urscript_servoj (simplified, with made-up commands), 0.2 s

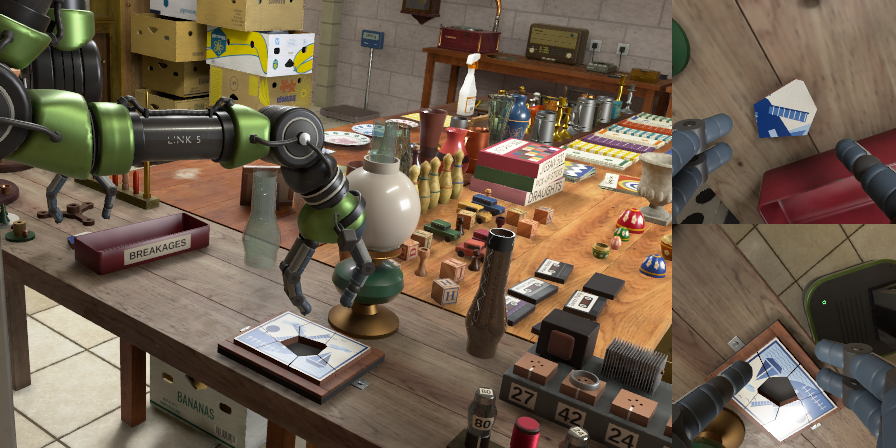R joints 1 -33 122 -10 -49 -165, 315 -239 953, 0 0 -100, -98 21 0, 45, tips 0 -32 145, 12 30 146, -12 30 147. L joints 86 -16 93 40 -85 76, 169 460 850, 0 -1 -100, 98 -21 0, 74, tips 0 46 145, 12 -45 147, -12 -45 147. Torso joints 816. Base. Camera -172 -964 1380, 53 78 -34, 84 -53 9
right: servoj([0.0212, -0.5841, 2.1263, -0.1666, -0.8616, -2.8830])
right: rq_move(164)
right: set_thumb([0.000, -0.032, 0.145])
right: set_index([0.012, 0.030, 0.146])
right: set_middle([-0.012, 0.030, 0.147])
left: servoj([1.4966, -0.2855, 1.6300, 0.6958, -1.4903, 1.3215])
left: rq_move(105)
left: set_thumb([0.000, 0.046, 0.145])
left: set_index([0.012, -0.045, 0.147])
left: set_middle([-0.012, -0.045, 0.147])
set_torso([0.816])
set_base([0.000, 0.000, 0.0000])

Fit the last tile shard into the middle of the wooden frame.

right: rq_move(163)
right: set_index([0.012, 0.031, 0.146])
right: set_middle([-0.012, 0.031, 0.147])
left: servoj([1.4952, -0.2856, 1.6210, 0.6944, -1.4755, 1.3188])
left: rq_move(104)
left: set_thumb([0.000, 0.047, 0.145])
left: set_middle([-0.012, -0.046, 0.147])
